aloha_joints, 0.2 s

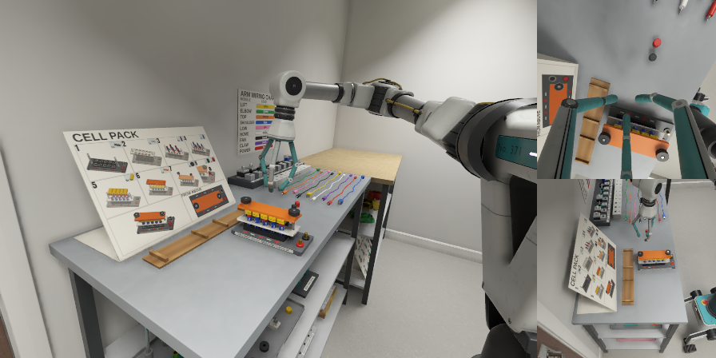R joints 128 63 -114 105 -78 85 62, 516 -270 107, 9 3 -100, -93 37 -7, 39, tips 0 -26 199, 22 13 199, -22 13 199. Torso joints 260. Base. Camera 278 393 325, 35 -90 -27, -93 -37 5
[2.230, 1.092, -1.988, 1.840, -1.359, 1.488, 1.077, 0.22, 0.000, -0.026, 0.199, 0.022, 0.013, 0.199, -0.022, 0.013, 0.199, 0.260, 0.000, 0.000, 0.000]

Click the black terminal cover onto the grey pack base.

[2.254, 1.324, -2.010, 1.930, -1.458, 1.489, 1.127, 0.22, 0.000, -0.026, 0.199, 0.022, 0.013, 0.199, -0.022, 0.013, 0.199, 0.260, 0.000, 0.000, 0.000]
